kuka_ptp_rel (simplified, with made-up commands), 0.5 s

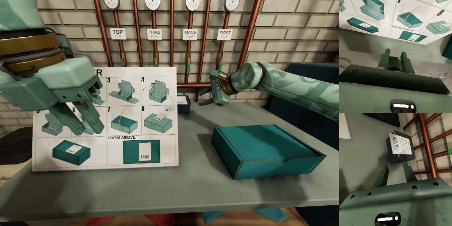R joints 126 32 -90 73 -92 54 -82, 777 -95 969, 56 58 -59, 70 6 72, 40. L joints 154 49 -85 118 -103 125 37, 451 188 1023, 21 -6 -98, 10 -99 8, 30. Torso joints 100. Base. Head 5 28. Camera 280 9 1154, 88 8 -47, 9 -100 0

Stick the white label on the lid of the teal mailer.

R: PTP_REL {A1 -0.05, A2 0.15, A3 0.05, A4 0.06, A5 0.07, A6 -0.02, A7 -0.10}
L: PTP_REL {A1 0.03, A2 -0.24, A3 0.01, A4 -0.12, A5 0.00, A6 0.03, A7 0.08}
SET_base({forward 10.2, left 51.9, turn_left 0.02})
